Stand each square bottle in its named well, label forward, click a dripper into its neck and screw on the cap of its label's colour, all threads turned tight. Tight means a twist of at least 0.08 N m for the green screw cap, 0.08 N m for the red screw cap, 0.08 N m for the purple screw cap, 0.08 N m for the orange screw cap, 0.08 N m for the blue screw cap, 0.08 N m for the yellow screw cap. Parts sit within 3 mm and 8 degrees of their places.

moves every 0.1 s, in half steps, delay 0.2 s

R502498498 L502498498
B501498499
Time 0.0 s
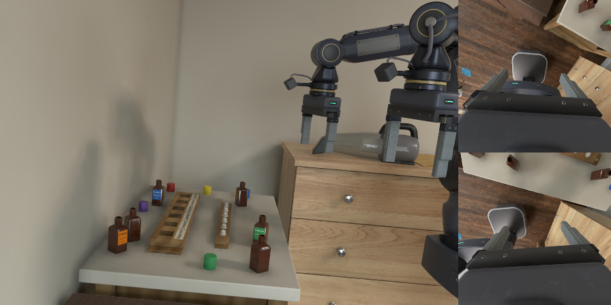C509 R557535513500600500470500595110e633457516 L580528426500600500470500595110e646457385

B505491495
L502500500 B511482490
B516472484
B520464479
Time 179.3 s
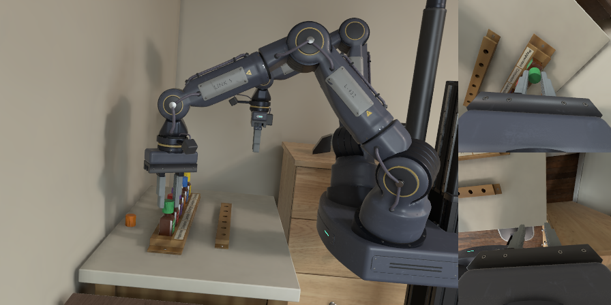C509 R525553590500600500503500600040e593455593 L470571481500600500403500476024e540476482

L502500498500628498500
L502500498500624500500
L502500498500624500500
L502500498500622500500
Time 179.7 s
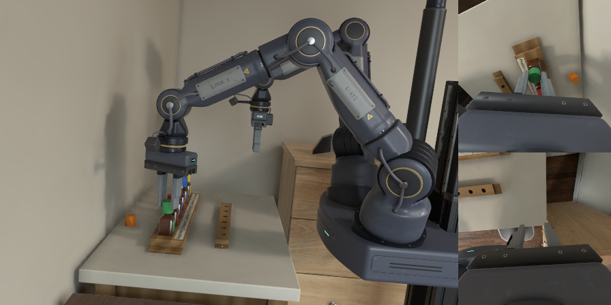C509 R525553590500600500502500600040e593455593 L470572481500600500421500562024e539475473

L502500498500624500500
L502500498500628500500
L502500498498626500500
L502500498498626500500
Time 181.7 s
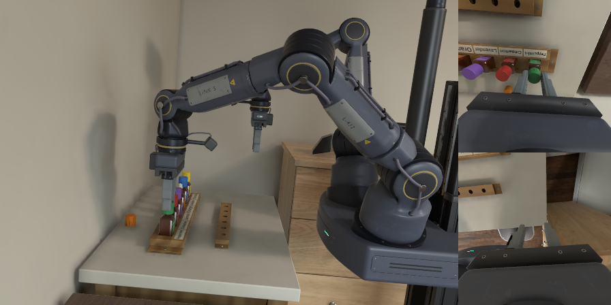C509 R525553590500600500502500600040e593455593 L470572481500600500493500400034e534486444

L502498500500450500500
L502498500500404500500
L502498500500378500500
L502498498500374500500
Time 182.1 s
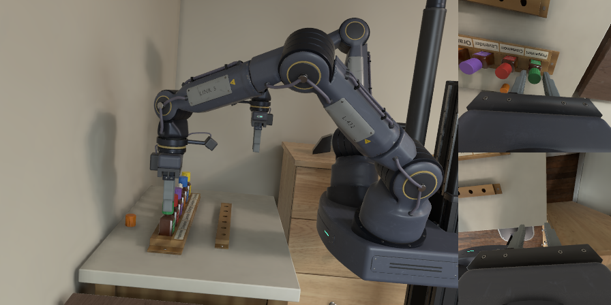C509 R525553590500600500503500600040e593455593 L470572481500600500525500403034e534485446

L502498498500376500500
L502498500500374500500
L502498500500372500500
L502498500500376500500
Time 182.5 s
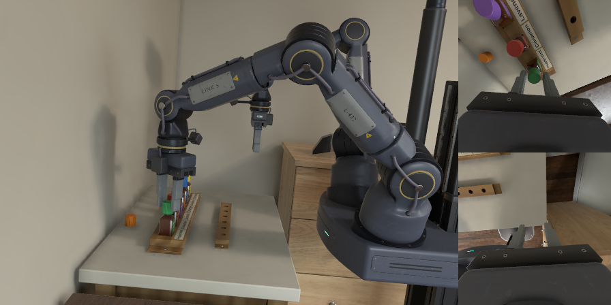C509 R525553590500600500503500600040e593455593 L470572481500600500592500460034e535481451

L502498498500374500500
L502500500500374500500
L502500500500374500500
L502500500500376500500
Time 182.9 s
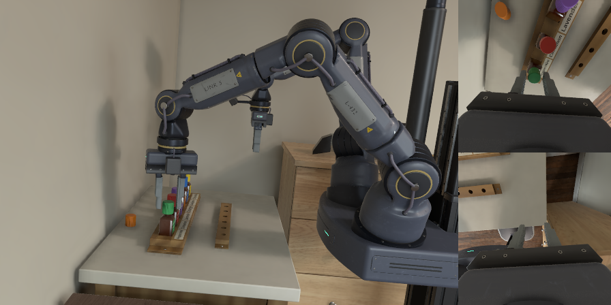C509 R525553590500600500502500600040e593455593 L470572481500600500589500546034e537478457

L502498498500376500500
L502498498500376500500
L500498500500376500500
L500498500500372500500
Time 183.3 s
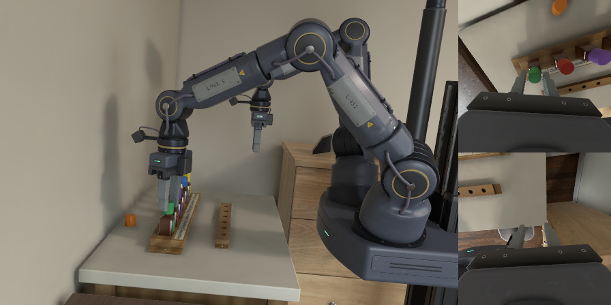C509 R525553590500600500502500600040e593455593 L470572481500600500521500598034e538476464

L502498500500374500500
L504498498502384500485
L502500500502422500500
L502500498500468500500
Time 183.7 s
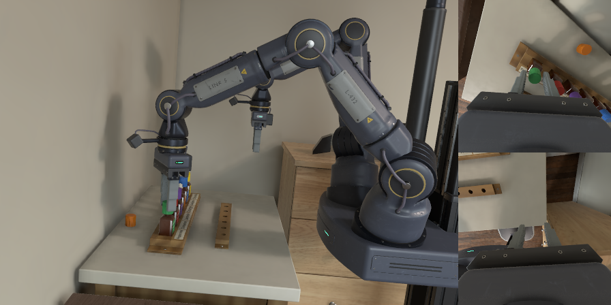C509 R525553590500600500502500600040e593455593 L470572481500600500439500579034e538476471

hold
L502498498
hold
hold
L502498498500550500500
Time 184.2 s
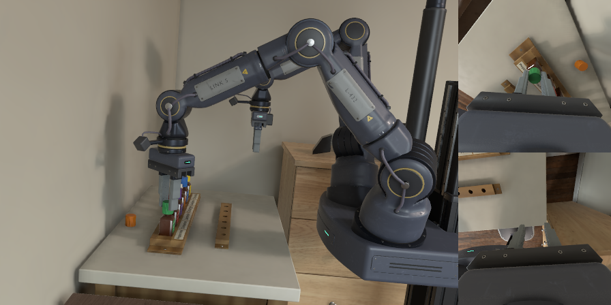C509 R525553590500600500502500600040e593455593 L470572481500600500428500569025e538476472

L502498498500598500500
L502500498500622500500
L502500498500626500500
L502500498500626500500
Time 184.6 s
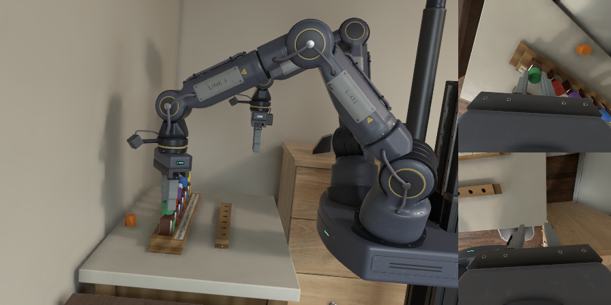C509 R525553590500600500502500600040e593455593 L470572481500600500475500597025e538476467

L502500500500626500500
L502500500500626500500
L502500500500624500500
L502500500500624500500
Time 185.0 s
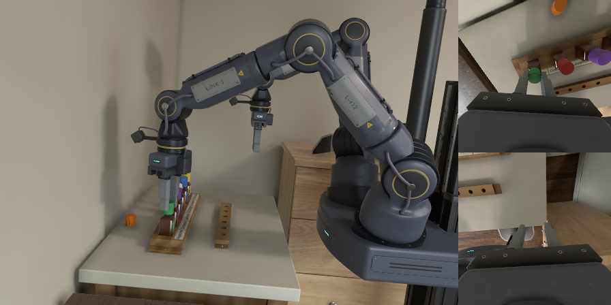C509 R525553590500600500502500600040e593455593 L470572481500600500560500580025e537478460

L502500500500626500500
L502500500502626500500
L502500500502628500500
L502500500502628500500
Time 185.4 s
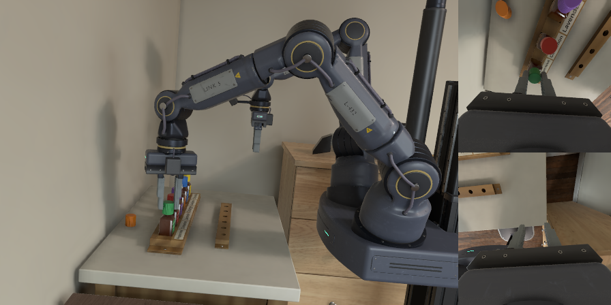C509 R525553590500600500502500600040e593455593 L470572481500600500600500505025e535480454

L502500500500628500500
L502498500500624500500
L504498500500626500500
L504500500502628500500
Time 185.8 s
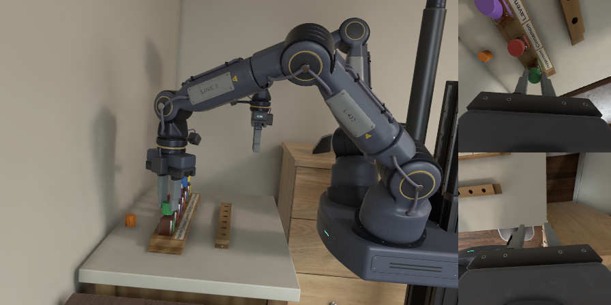C509 R525553590500600500502500600040e593455593 L470573481500600500566500425025e534483448

L504500500502618500500
L502500498500576500500
hold
L502500500500506500500
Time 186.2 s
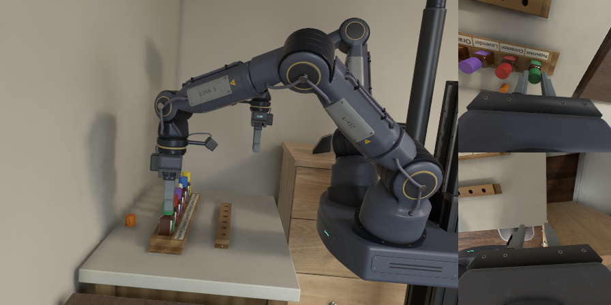C509 R525553590500600500503500600040e593455593 L470573481500600500496500400025e533486444

hold
L502498500500502500511
hold
hold
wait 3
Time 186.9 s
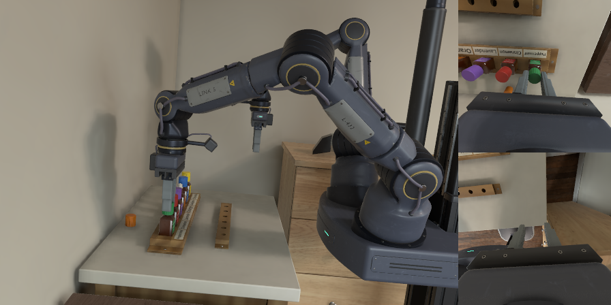C509 R525553590500600500502500600040e593455593 L470573481500600500494500400033e533486444

L502498498500500500504
hold
L502496500
L502482500
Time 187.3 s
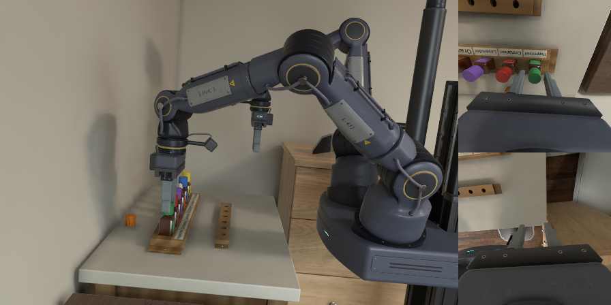C509 R525553590500600500502500600040e593455593 L470572481500600500493500400040e533486444

L502466500500498500500
L502456500500484500500
L500458502500464500500
L496472506500430498500
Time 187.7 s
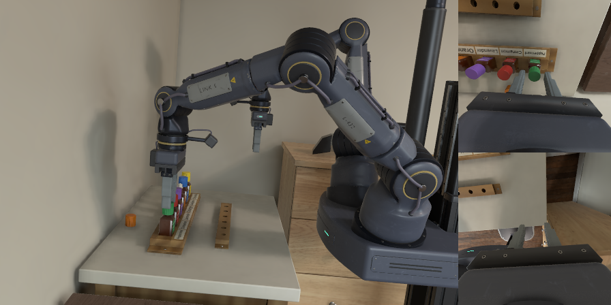C509 R525553590500600500502500600040e593455593 L470568481500600500495500400040e535484444

L491488509502398496500
L483498517502382496500
L474500524502378496500
L466500534502376498500
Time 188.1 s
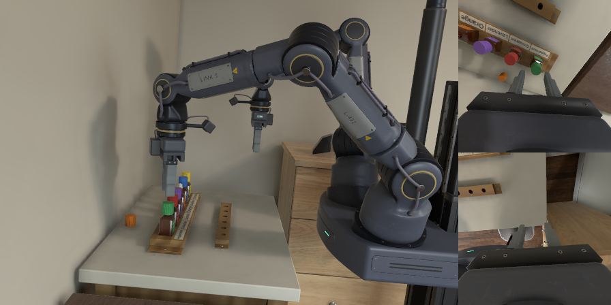C509 R525553590500600500503500600040e593455593 L469564483502600501548500412040e535483449

L459500541504376498500
L453498545504378500500
L449498546504374500500
L449498544504378500500
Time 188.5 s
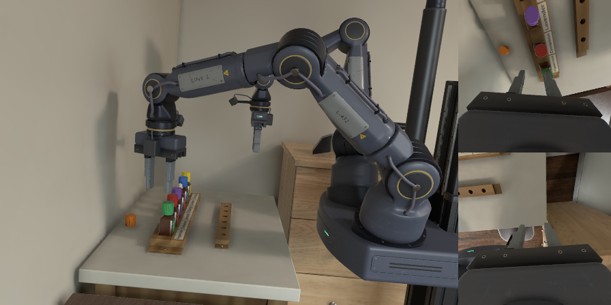C509 R525553590500600500503500600040e593455593 L461564490501600505598500481040e530486459

L451500543504378502500
L457500537504378504500
L464502530504378504500
L473518520502384504500
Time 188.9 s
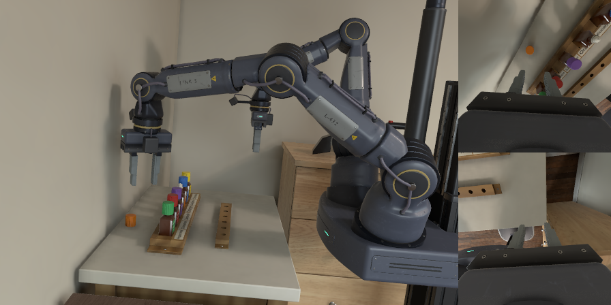C509 R525553590500600500502500600040e593455593 L450564499495600506577500564040e525492472

L481540515502396504500
L489572507502430502500
L496590502500466502500
L500576500500490500500
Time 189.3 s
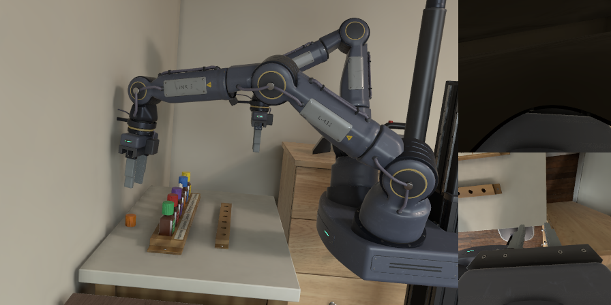C509 R525553590500600500502500600040e593455593 L444569504490599501511500599040e523497479

L502546500
L502520498
hold
hold
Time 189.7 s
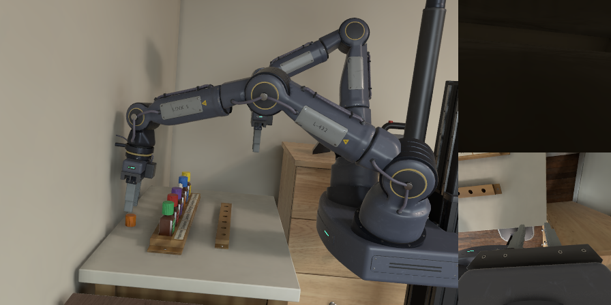C509 R525553590500600500502500600040e593455593 L444583504490600500502500600040e521502480

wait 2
L502510500
L502522500
L502530498
L502526498
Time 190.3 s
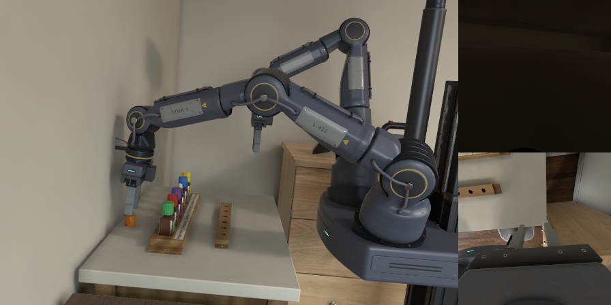C509 R525553590500600500503500600040e593455593 L444585504490599500502500600040e521503480

L502516498500500502500
hold
hold
L502498500500500500475
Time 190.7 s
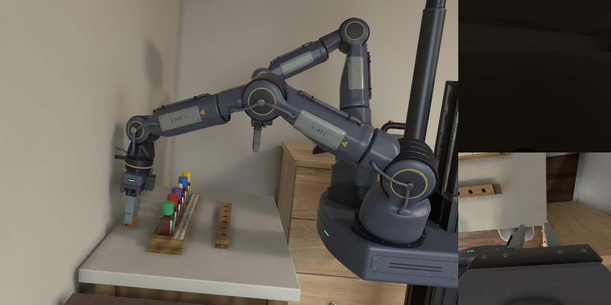C509 R525553590500600500502500600040e593455593 L444590504489599500502500600040e520504480

hold
hold
hold
hold
